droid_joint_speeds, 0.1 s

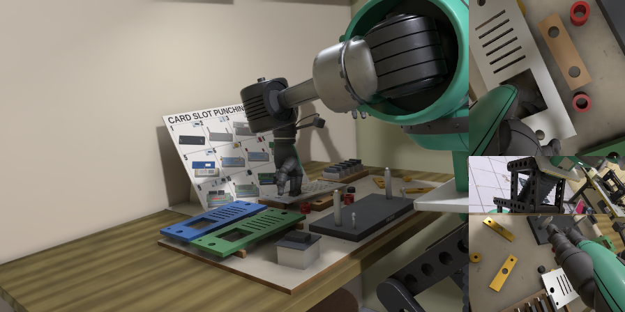R joints 96 56 -86 60 120 -115 -119, 476 -389 1004, -1 0 -100, -65 76 1, 30, tips 56 104 74, 27 143 97, 5 153 102, -18 142 101, -40 123 85. L joints 82 0 -89 60 75 -91 -20, 487 -17 855, -13 69 -72, -12 71 70, 34, tips 16 -30 122, 24 -78 125, 7 -80 124, -10 -40 61, -21 -39 55. Torso joints 259. Base. Camera -255 831 1178, 72 -67 -18, -69 -72 -9

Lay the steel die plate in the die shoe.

[0.00, 0.00, 0.00, 0.00, 0.00, 0.00, 0.00, 0.69, 0.000, 0.000, 0.000, 0.000, 0.000, 0.000, 0.000, 0.000, 0.000, 0.000, 0.000, 0.000, 0.000, 0.000, 0.000, 0.00, -0.04, 0.00, -0.05, 0.00, 0.00, -0.02, 0.78, 0.000, -0.014, -0.003, 0.004, 0.017, 0.000, -0.005, 0.011, -0.004, 0.000, 0.000, 0.000, 0.000, 0.000, 0.000, 0.000, 0.000, 0.000, 0.00]
